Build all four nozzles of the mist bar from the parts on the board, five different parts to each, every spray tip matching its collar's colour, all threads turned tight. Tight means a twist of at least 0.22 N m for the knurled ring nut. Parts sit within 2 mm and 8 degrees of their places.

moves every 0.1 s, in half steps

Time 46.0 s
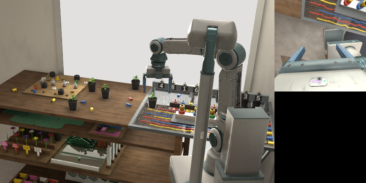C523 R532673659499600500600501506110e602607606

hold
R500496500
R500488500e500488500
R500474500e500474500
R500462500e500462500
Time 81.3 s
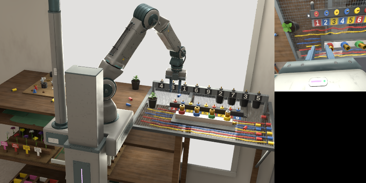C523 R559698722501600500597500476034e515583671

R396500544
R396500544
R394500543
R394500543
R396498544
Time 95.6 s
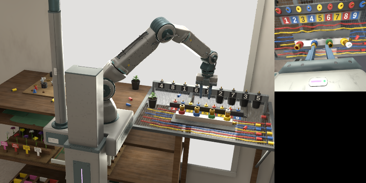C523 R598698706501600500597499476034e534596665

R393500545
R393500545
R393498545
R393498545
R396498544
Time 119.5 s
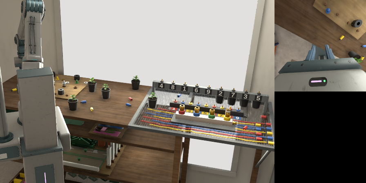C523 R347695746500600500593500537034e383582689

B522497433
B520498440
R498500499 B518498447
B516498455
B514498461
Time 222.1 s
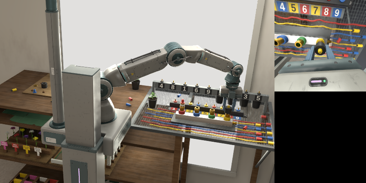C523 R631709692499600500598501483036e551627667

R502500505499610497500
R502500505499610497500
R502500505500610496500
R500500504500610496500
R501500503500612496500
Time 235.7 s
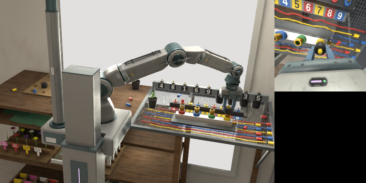C523 R631710692499600501600501495035e551627666

R505500504499608497500
R505500504497608497500
R503500503497608497500
R503500503497608497500
R503500503497608497500
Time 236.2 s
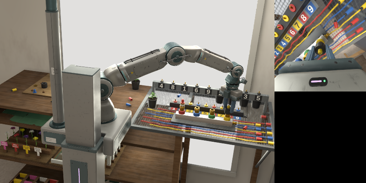C523 R632710692499600501553501415035e550627671

R504500501497608497500
R502500501497608497500
R502500501497608497500
R502498501496608499500
R500498500494608498500
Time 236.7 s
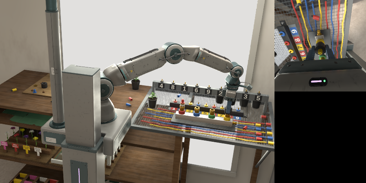C523 R632710691499600502460501408035e549628675

R500498500494608498500
R499498502496610499500
R499498502496610499500
R497498501496604499500
R497498501496578500500
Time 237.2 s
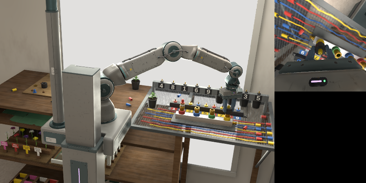C523 R631710691500600501402501480035e548628680

R499498502497552501500
R499498502497538501500
R499498502497534501500
R499498502497534501500
R499498502497532501500
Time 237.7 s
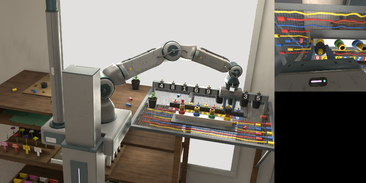C523 R631710691500600501401500514035e547629682

R499498502498520499500
hold
hold
R499498502498522499500
R497498501498544499500
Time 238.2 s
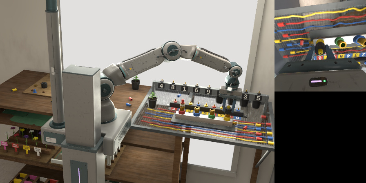C523 R631710691500600500405500531035e547629683

R497498503498552499500
R497498503498554499500
R498498499500500500500
hold
hold
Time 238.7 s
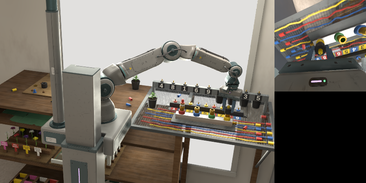C523 R631710691500600500413500549035e547629684

hold
hold
R497498501500500500500
R497498501500514500500
R497498503500526500500
R497498503500524500500
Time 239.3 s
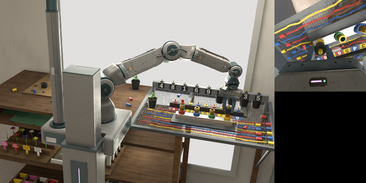C523 R631710691500600500415500552035e547629684

hold
hold
R498498499500500500500
hold
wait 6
R498500499500500500512
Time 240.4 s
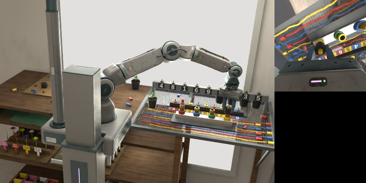C523 R631710691500600500418500558035e547630684

hold
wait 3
R500498500
hold
hold
R500496500
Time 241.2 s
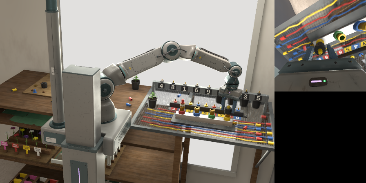C523 R631710691500600500418500558047e547629684

R499480502500504500500
R497456503
R486430508500496500500
R471418515500488500500
R440436533500480500500
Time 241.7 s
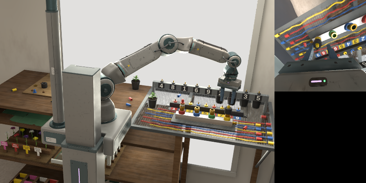C523 R628698693500600500417500556047e543621685

R414468546500474500500
R400490556500470500500
R398498555500468500500
R398500553499466502500
R398500553499464502500
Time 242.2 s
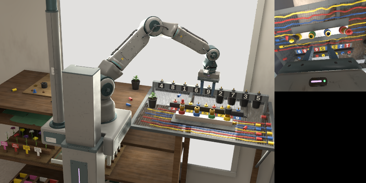C523 R601694707500600500404500528047e523602693

R400500556500464500500
R400500556500462500500
R400502554499462502500
R400502554499462502500
R400502554499460502500
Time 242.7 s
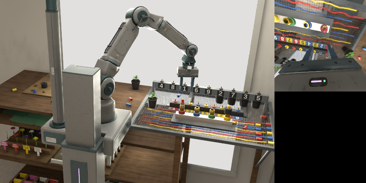C523 R574694722500600500400500494047e506590695

R398500553500460500500
R398500555500460500500
R400500556500460500500
R400502556499460502500
R400502554499462502500
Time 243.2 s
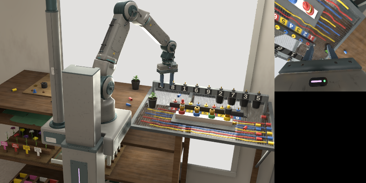C523 R548695736501600500409501459047e492583695

R400502556499462502500
R400502554500462500500
R400502556500462500500e466490500
R400500554500464500500
R400500554501466503500
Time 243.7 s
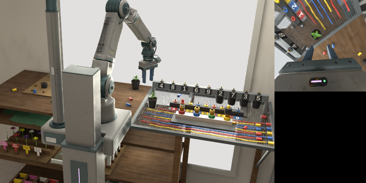C523 R524695749501600500426501433047e482581695

R400502556501466503500
R400502554500468500500
R405502552500470500500
R424502542500474500500
R448500530500480500500
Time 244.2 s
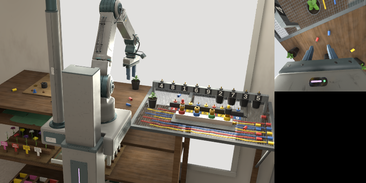C523 R498696763501600500449500414047e474582699

R473500513500490500500
hold
hold
hold
hold
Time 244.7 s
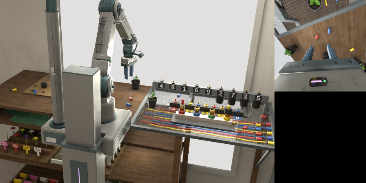C523 R496696764501600500451500413047e472582700

B499500500
B493500499
B481500498
B467500496
B455500493
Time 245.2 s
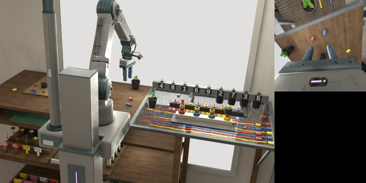C523 R493696755501600500451500413047e471582693

B446501491
B439501490
B436501492
B436501494
B439501494
